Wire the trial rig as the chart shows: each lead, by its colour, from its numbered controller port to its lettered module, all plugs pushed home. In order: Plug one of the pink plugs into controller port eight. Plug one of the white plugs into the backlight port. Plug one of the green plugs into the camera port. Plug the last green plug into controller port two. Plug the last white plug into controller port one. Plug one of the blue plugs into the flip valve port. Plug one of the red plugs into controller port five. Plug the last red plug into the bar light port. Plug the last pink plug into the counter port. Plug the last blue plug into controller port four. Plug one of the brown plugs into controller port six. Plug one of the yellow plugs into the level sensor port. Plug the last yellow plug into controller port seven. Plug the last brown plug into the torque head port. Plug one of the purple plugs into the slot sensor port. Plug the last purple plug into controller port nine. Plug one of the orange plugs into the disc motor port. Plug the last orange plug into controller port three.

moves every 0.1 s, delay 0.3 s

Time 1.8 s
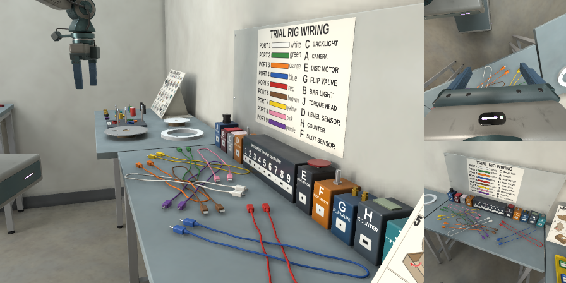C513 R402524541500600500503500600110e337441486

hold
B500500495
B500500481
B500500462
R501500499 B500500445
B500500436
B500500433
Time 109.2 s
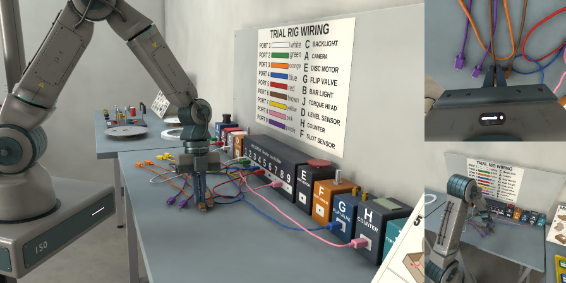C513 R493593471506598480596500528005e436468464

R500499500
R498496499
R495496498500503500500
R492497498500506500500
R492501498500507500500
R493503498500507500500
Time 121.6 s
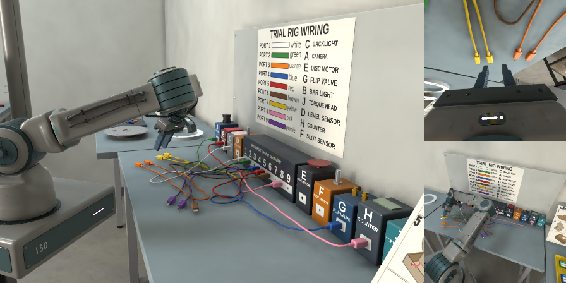C513 R454583569458586528445501417030e477519466

hold
hold
R500505503500499500496
R500510507500497500500
R499512510500496500500
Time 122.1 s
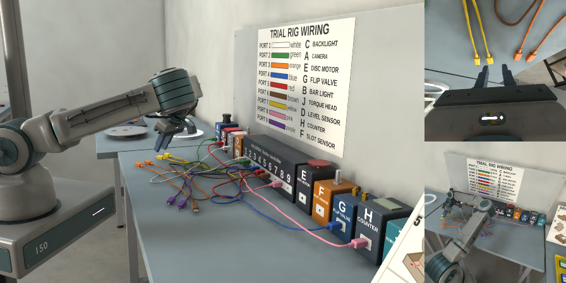C513 R454583569459587528445500417030e477519466

R499512509500497500500
R500513505
R500514502
R500511500
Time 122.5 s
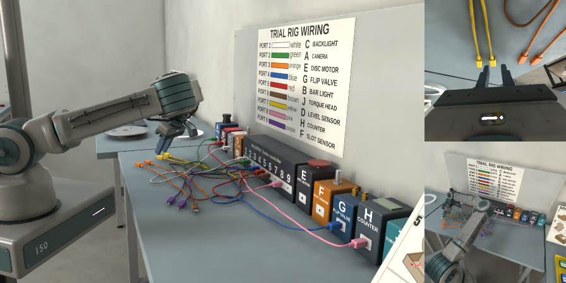C513 R454587572457587526448500415026e477522470

R500507499
R501504500
hold
hold
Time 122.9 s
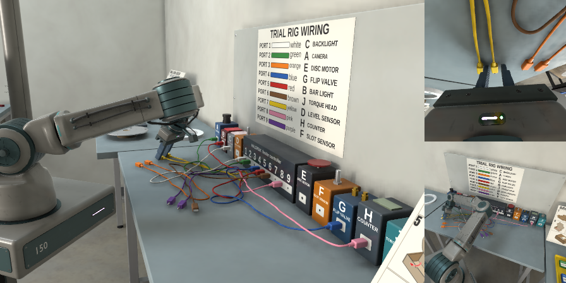C513 R454592573457587526448500414026e478525472

R500502500500500500474
hold
hold
hold
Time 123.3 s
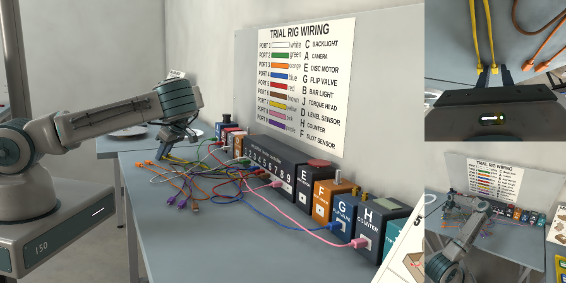C513 R454593573457586526448500414026e478525472

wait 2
R500493500
R499484499e499494498
R499472499500501500500e497487496
R501466498500504500500e496483494
R505469499500509500500
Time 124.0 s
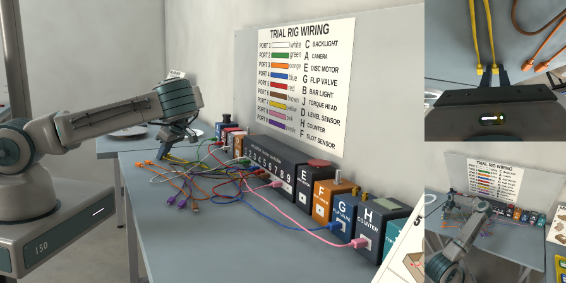C513 R454592573457586526449500414015e478525472

R510477498500515500500
R517488497500522500500
R521496496500528500500
R525501495500531500500
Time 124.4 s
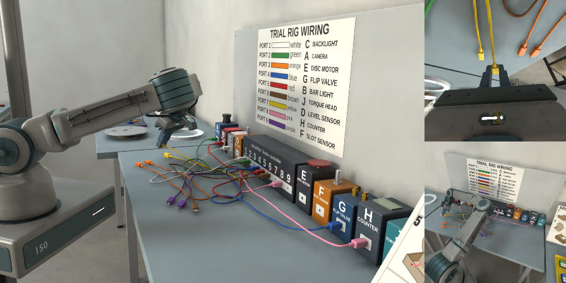C513 R455580573459587529443500418015e476518469

R526501495500532500500
R526501495500532500500e486473489
R527501494500532500500e483470494
R528501494500532500500e478466501
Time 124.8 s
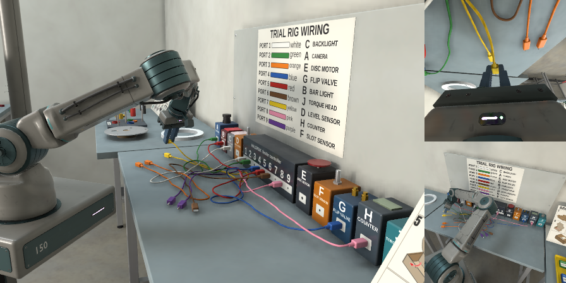C513 R463577571472587542417500445015e473508461

R528500494500532500500e474463508
R527501493500532500500e471464514
R528501493500532500500e469466521
R528501492499532500500e468470526
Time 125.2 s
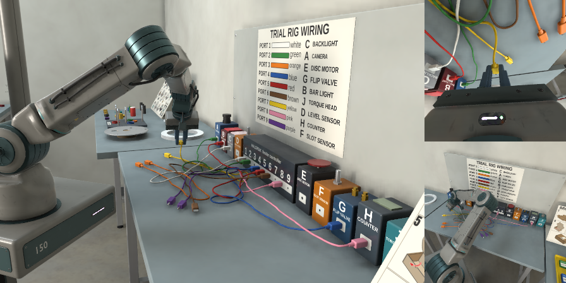C513 R475577569494587550401500488015e466495458

R528500492499533500500e469474530
R529500492500533499500e470480532
R529500492500532499500e473486532
R528500491500532500500e478492531
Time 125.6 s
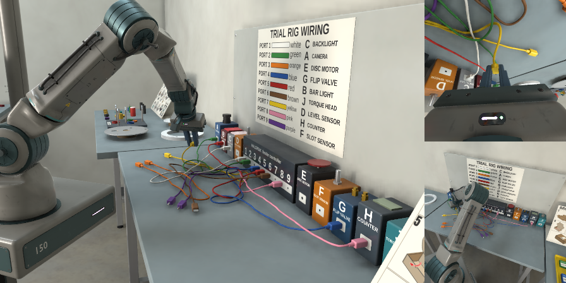C513 R486578566516587547406499534015e453482466

R528501491500532500500e484497530
R527505491500530500500e492503528
R526509494500526500500
R524513496499520500500
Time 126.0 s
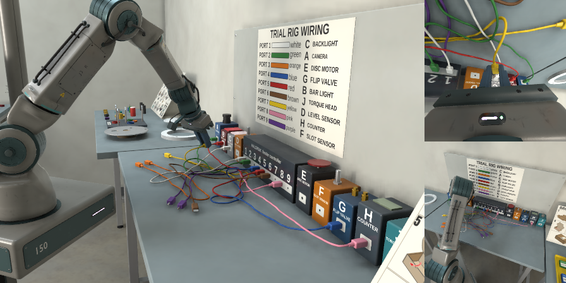C513 R498578563536587535431499573015e443476479

R521515499499513500500
R517512501500507499500
R513508503
R508504502
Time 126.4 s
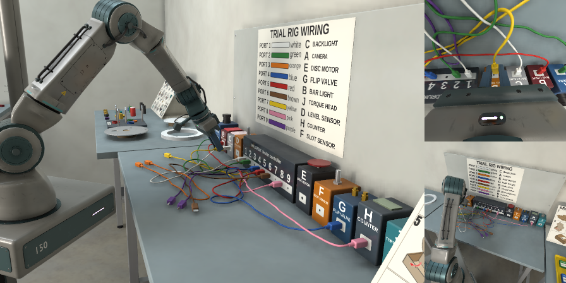C513 R509581560546587519463500593015e442479489

R504501502
hold
R500500500
hold
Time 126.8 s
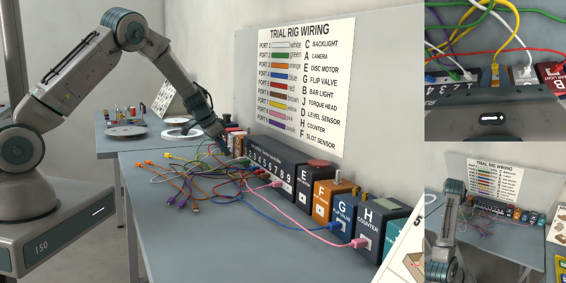C513 R515585561548586516469500595015e445483493

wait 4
R501498501500500501500
R502498503
hold
R502500502
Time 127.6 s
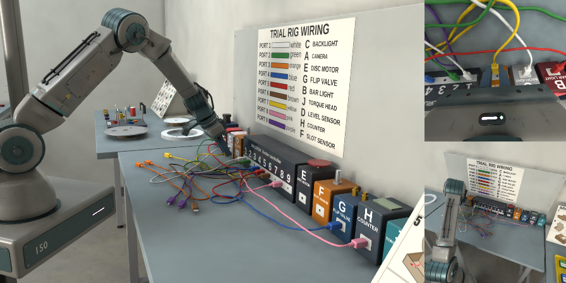C513 R516585561548586516468500595015e445483493

R503500501
R504500501
R505501501
R505501502
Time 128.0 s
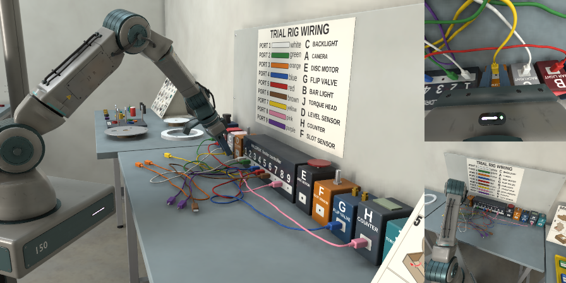C513 R516585562547587516469500595015e446484493

R509501503
R513500505
R514499505
R512499505
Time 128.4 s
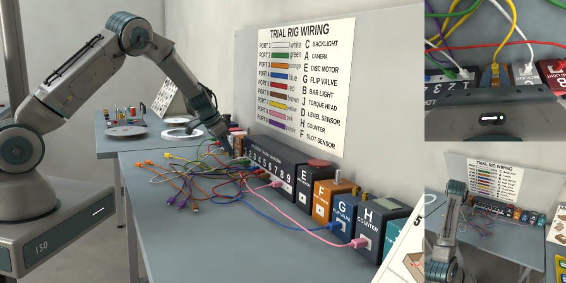C513 R519585562547587516469500595015e447486493

R509499503
hold
hold
R505500502
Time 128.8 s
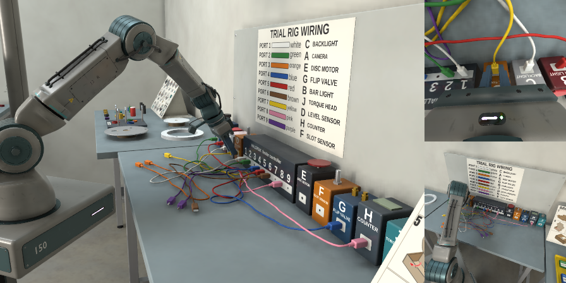C513 R521585563546588515469500595015e450488493

R501500501501500498514
R500500501501500498512
hold
hold
R499498500
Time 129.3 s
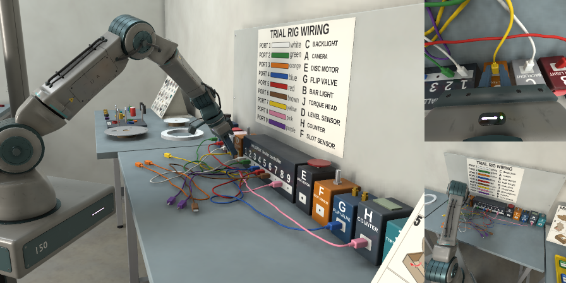C513 R521585563547587515469500595029e449488493

R497495499
R494490498500499500500
R489485497500498500500
R485481498500496500500
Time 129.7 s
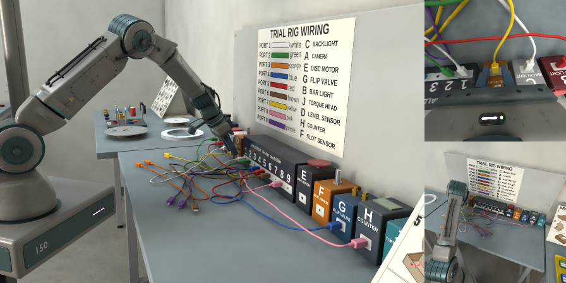C513 R521585563548587515469500595027e449487494

R481483500500490500500
R479488504500484500503
R477494508500477500500
R474499512500471500500
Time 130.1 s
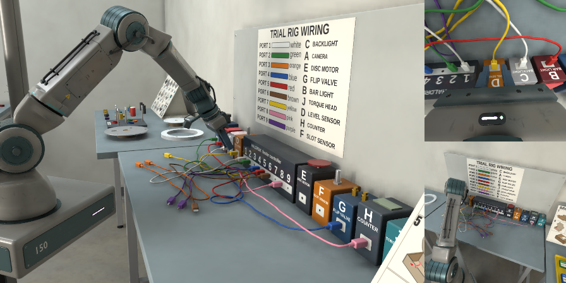C513 R516578563547586518464500593027e445483491

R473501513500468500500
R472502513500467500500e522510471
R471502513500467501500
R471501512500467501500
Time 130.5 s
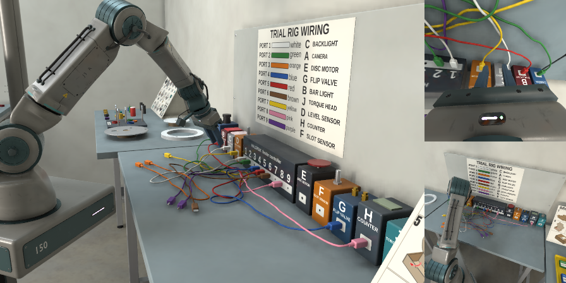C513 R506576567538587533434500575030e445479483

R471501512500467501500
R471501512501467500500
R471501511501466500500
R470501510500466500500
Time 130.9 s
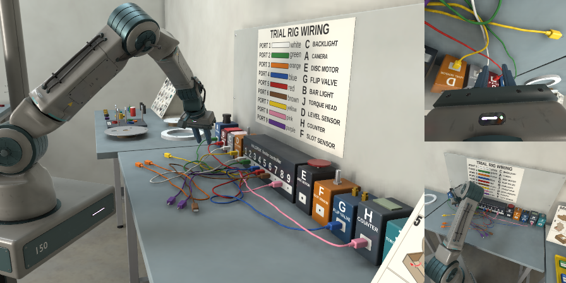C513 R493577572518587546407500536030e455484472

R470501510500467500500
R470501510500467500500
R471501509501467501500e519537508
R471501509500467501500e515535514
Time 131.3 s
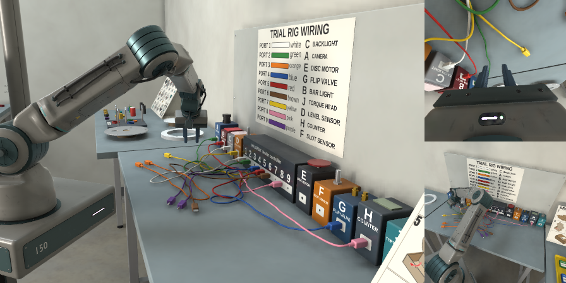C513 R481577577495587549401500489030e466497466

R471501508500467500500
R472502508500469500500
R477504506501474500500
R483507504500480500500
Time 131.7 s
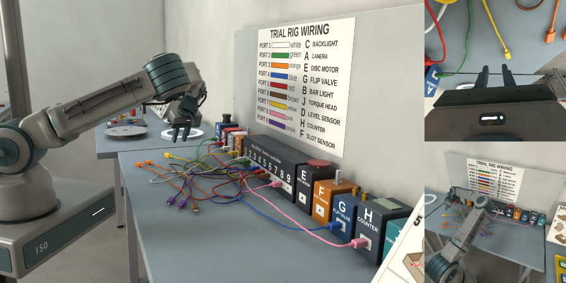C513 R469578580472587541417500444030e473511469

R489509502500487500500
R494510501500493500500
R498508500500497500500
R500505500
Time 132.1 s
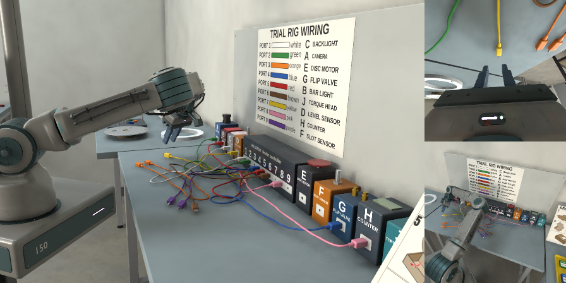C513 R460580583459587529441500419030e475519478

R500503500
hold
hold
hold
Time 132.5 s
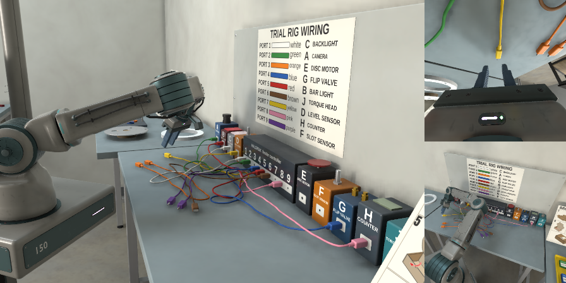C513 R459583583458587528445500417030e475522480

hold
R501505496500503500500
R502509492500507500500
R502511490500509500500
R502512491500508500500e503500486
R501514495e503505492
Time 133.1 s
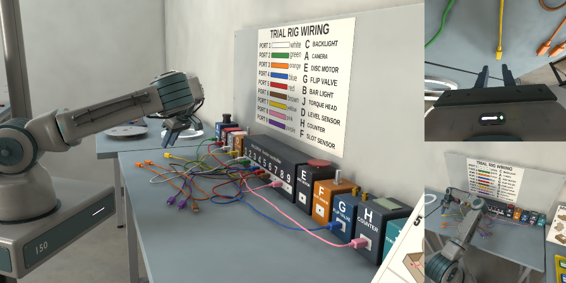C513 R459584583459587528443500418030e475522479

R500515498500502500500e503508498
R500512500
R500507500
R500503500
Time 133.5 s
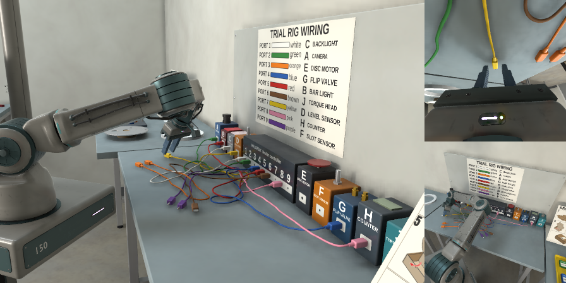C513 R460589579462586532435500424030e477522474

hold
R500501500500500500470
hold
hold
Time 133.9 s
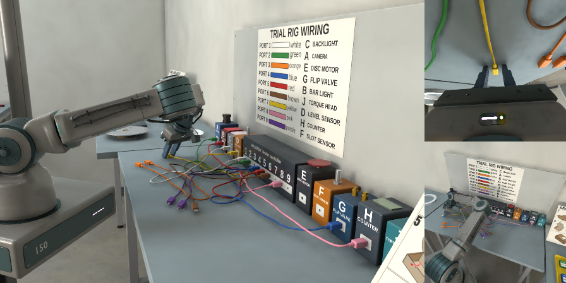C513 R460593579462587533435500424030e477524474

hold
hold
hold
R498493499
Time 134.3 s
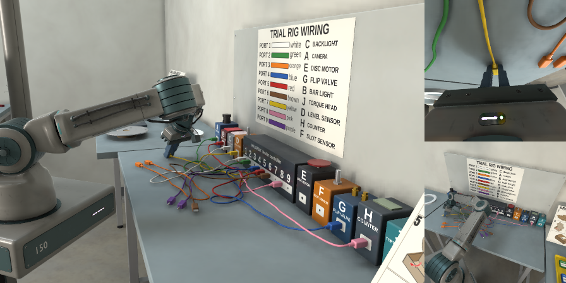C513 R460593579462587533435500424012e477524474

R498483498
R499472497500501500500
R502466493500504500500
R509469486500509500500
R517477477500516500500
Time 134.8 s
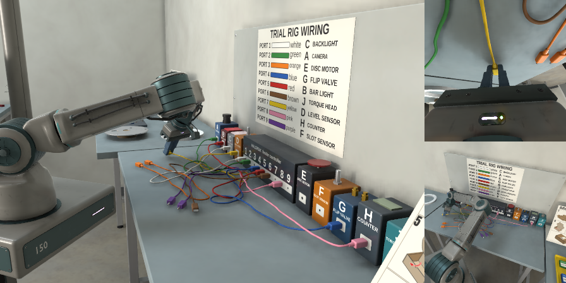C513 R460588579462587533434500425012e477522474

R526488467500523501500e494477456
R532497460500528501500e490476450
R536501455500531500500e485473450
R538502453499533500500e479469455
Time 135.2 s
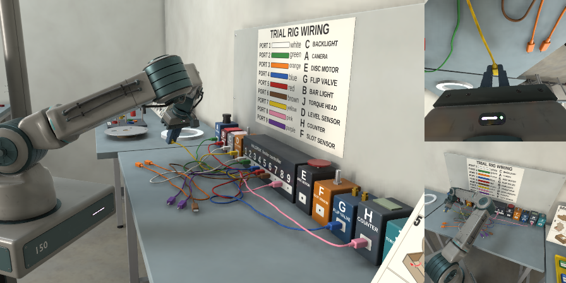C513 R465577572469587539422500437012e474512465

R539502452499533500500e475467462
R539502453499533500500e472467470
R539501453499533500500
R540501452500533500500
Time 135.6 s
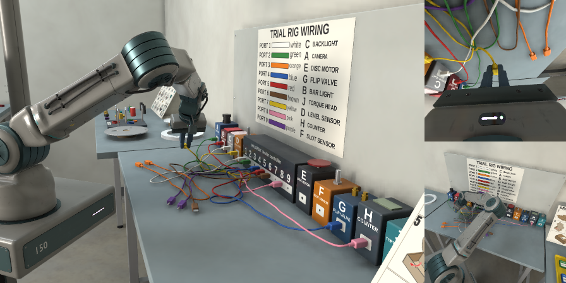C513 R480577553489587549402500478012e468501445

R541501451500533499500
R541501450499533499500
R540501450499533500500
R540501450500533500500
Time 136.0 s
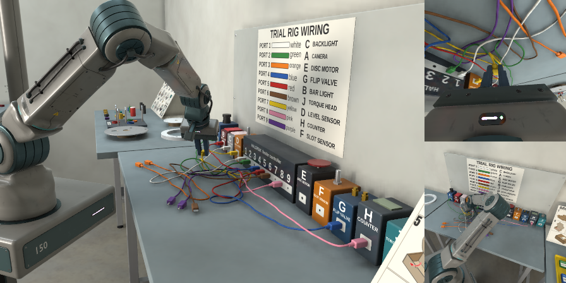C513 R497577533512586549403499526012e456488435

R541501449499533499500
R540501450499533499500
R538504455500530500500e497494520
R536509460500526500500e505501518
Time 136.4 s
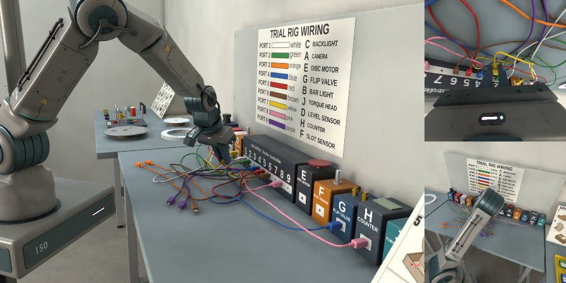C513 R514578512533587537426499568012e446477437

R532513471499520500500e511506518
R526513483499514499500
R519512493499507499500
R514508499500503500500
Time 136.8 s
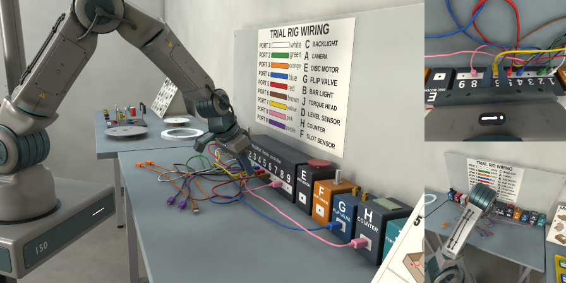C513 R529581493545587521460499591012e444473445

R509504501
R504502501
R502500501
hold
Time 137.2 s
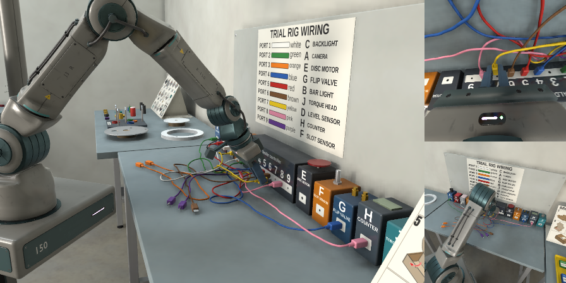C513 R537585491547587516469500595012e449477450

hold
hold
hold
R500499501
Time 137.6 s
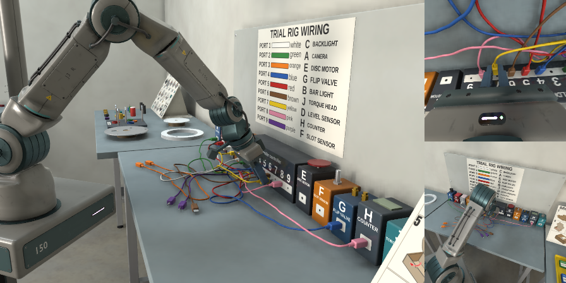C513 R538585491547587516469500595012e450478450

R501498502
R502499502
R502500501
R503501501
R504501501
R505501501
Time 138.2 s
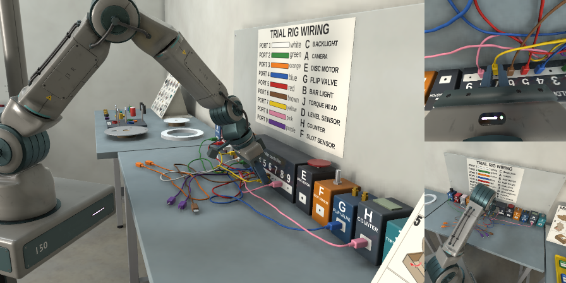C513 R538585492547587516469500595012e450478450

R505501502
R509500503
R513500505
R514499505500499499500
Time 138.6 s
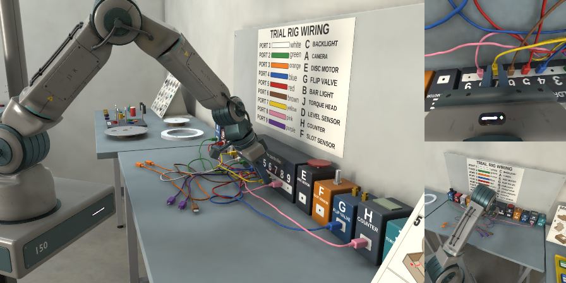C513 R540585492547587516469500595012e451479450

R513499504
hold
hold
R505499502
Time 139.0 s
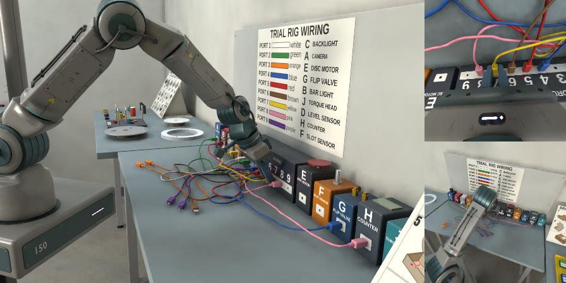C513 R543585493546587515469500595012e454482450

R501500501501500498515
R500500500
hold
R499499499
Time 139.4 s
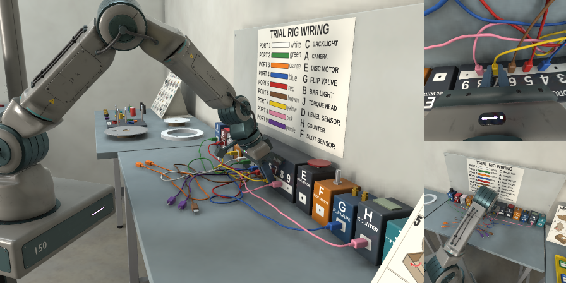C513 R543585493546587515469500595012e454482450

R499498500
R497495499
R494491498
R489486495500501500500
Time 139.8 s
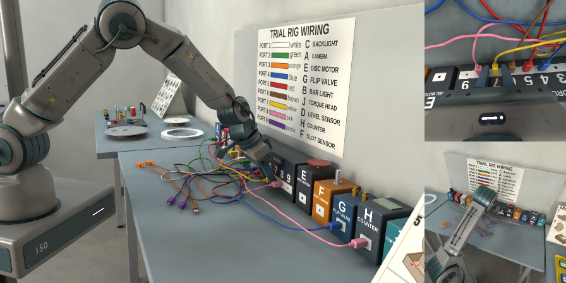C513 R543585494547587516469500595027e453481450

R484482493500504500500
R481483490500510500500
R478488488500516500503
R476495485500523501500
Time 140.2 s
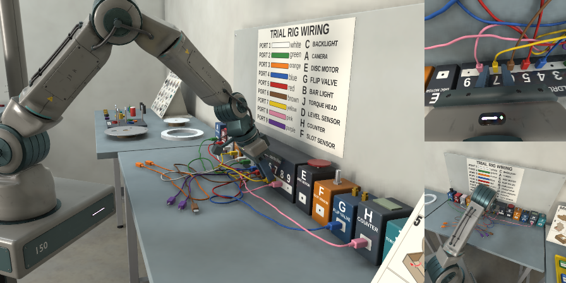C513 R540582493548587515469500595027e450478450

R474499481500529501500
R473501479500532500500e478488530
R471501479499533500500
R471501479499533500500
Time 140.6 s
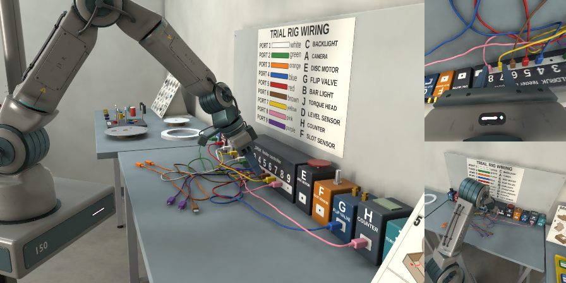C513 R531577487550587505491500600030e439470457

R470501479500533500500
R469502479500533501500
R468502479500534501500
R469501480499534501500
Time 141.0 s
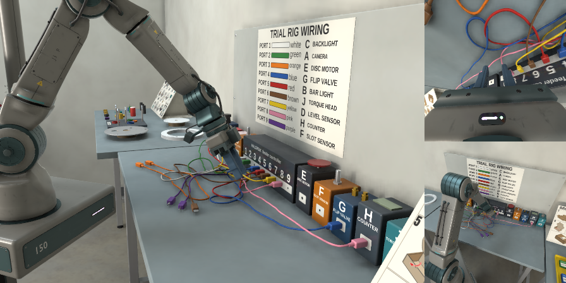C513 R520577479547586482536500593030e431466468

R469501481499533501500
R469502482500532500500
R470502482500531500500
R474504486500526501500
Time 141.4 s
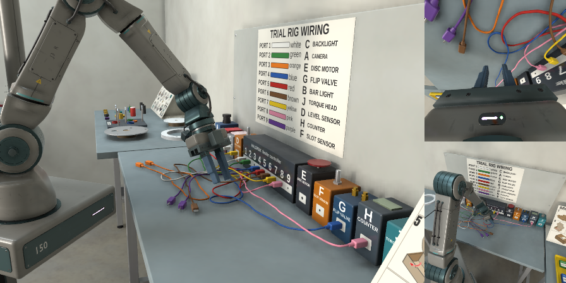C513 R507577470533587462576500565030e427464472

R480507489500520501500
R487510493500513500500
R493510496500507500500
R497508498
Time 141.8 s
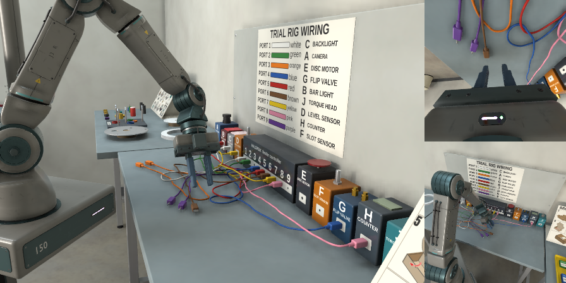C513 R494578463514587452596500527030e427464473

R499506499
R500503500
hold
R501500500500500500500
